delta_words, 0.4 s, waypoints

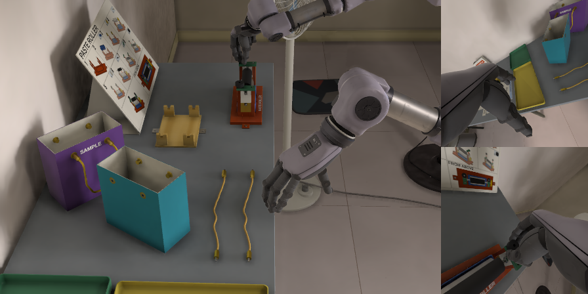R 36 911 1798, 0 100 -1, -48 0 88, 18, tips 15 29 124, 22 62 125, 5 62 125, -12 42 56, -28 40 51. L 122 754 924, 0 100 0, 98 0 20, 96, tips 15 12 123, 26 -105 124, 5 -106 125, -16 -106 122, -40 -102 103. Base. Camera 1041, -2 57 82, 100 3 0

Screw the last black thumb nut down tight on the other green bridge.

R right 1 away 1 cw 48 close 15t502520494i499490496m500489495r500500500l500500500 L right 0 tipaway 0 B500500500
